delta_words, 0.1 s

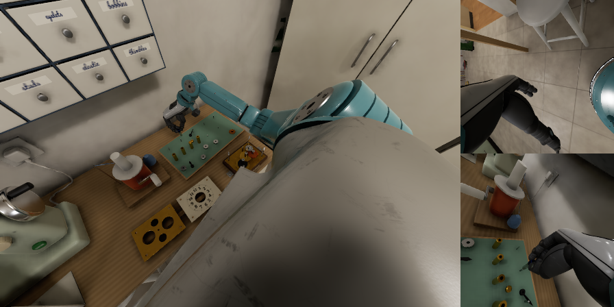R -221 488 456, -1 100 0, -100 -1 -4, 0, tips 15 39 124, 25 57 125, 6 51 124. L -203 751 -303, 58 77 -27, 81 -51 28, 96, tips 15 12 123, 21 -106 124, 4 -106 125. Base. Camera 1362, 0 83 56, 100 0 0

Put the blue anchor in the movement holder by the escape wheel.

R right 5 up 7 near 5 cw 9t503511496i497491497m500498499 B500500500
